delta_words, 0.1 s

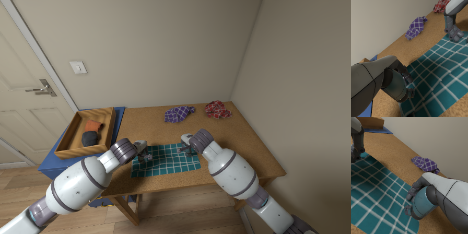R 66 673 456, 1 100 -3, -23 3 97, 19, tips 21 38 153, 30 78 154, 5 77 154. L -183 675 411, -1 100 -4, -1 -4 -100, 18, tips 21 -39 153, 30 -78 155, 6 -77 154. Base. Head -6 41. Camera 1507, 0 66 75, 100 0 0

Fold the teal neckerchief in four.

R down 7t500500500i500500500m500500500 L down 5 tipaway 0t500500500i500501499m500500500 B500500500
